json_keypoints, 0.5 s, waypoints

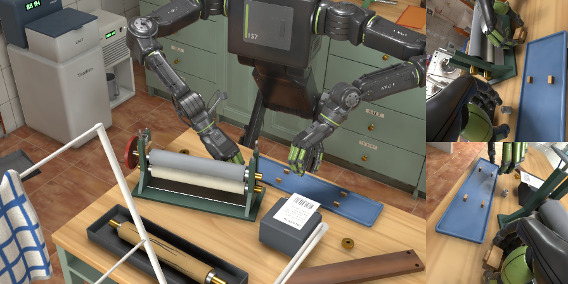R 463 46 34, -21 7 -98, 35 94 -1, 46, tips 15 16 124, 21 77 125, 4 78 125, -13 79 122, -28 80 109. L 450 268 94, 23 19 -95, -59 81 2, 32, tips 15 -23 124, 21 -70 125, 4 -71 125, -12 -71 121, -28 -73 109. Base. Camera 1578 539 1011, -72 -36 -59, -44 90 0
{"right": {"points": [487.8, 37.4, 151.6, 451.3, 14.8, 34.7, 474.6, 77.0, 34.2], "thumb": [14.9, 16.1, 124.2], "index": [21.4, 77.2, 125.5], "middle": [4.3, 77.9, 125.3], "ring": [-13.0, 78.7, 121.7], "little": [-27.6, 80.2, 109.4]}, "left": {"points": [422.3, 245.4, 209.0, 434.3, 289.5, 95.1, 465.1, 247.2, 93.9], "thumb": [14.7, -23.2, 124.3], "index": [21.0, -70.3, 125.3], "middle": [3.7, -70.8, 125.2], "ring": [-12.4, -70.9, 121.4], "little": [-28.0, -72.5, 109.1]}, "base": [0.0, 0.0, 0.000]}

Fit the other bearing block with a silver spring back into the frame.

{"right": {"points": [486.1, 38.0, 150.7, 456.2, 26.8, 33.1, 472.2, 66.7, 33.1], "thumb": [15.0, 28.6, 124.2], "index": [21.4, 64.5, 125.5], "middle": [4.3, 65.2, 125.3], "ring": [-12.4, 66.1, 121.8], "little": [-27.6, 68.6, 109.4]}, "left": {"points": [436.1, 258.3, 204.8, 452.6, 295.1, 88.7, 465.8, 243.6, 86.5], "thumb": [14.8, -22.6, 124.3], "index": [21.0, -70.5, 125.3], "middle": [3.7, -71.2, 125.1], "ring": [-12.0, -70.5, 121.4], "little": [-28.0, -72.9, 109.1]}}
